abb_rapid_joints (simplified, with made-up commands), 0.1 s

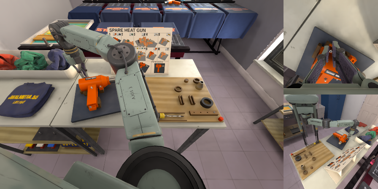R joints -28 105 -98 53 -72 94 16, 603 538 93, -3 -2 -100, 91 -42 -2, 8. Torso joints 610. Base. Head 20 50. Camera 228 26 535, 60 22 -77, 34 -94 0
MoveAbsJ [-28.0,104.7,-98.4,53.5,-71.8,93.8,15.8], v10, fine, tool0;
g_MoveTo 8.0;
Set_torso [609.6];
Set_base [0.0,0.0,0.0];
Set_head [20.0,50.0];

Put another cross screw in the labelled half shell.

g_MoveTo 7.8;
Set_base [-0.1,-0.1,0.0];
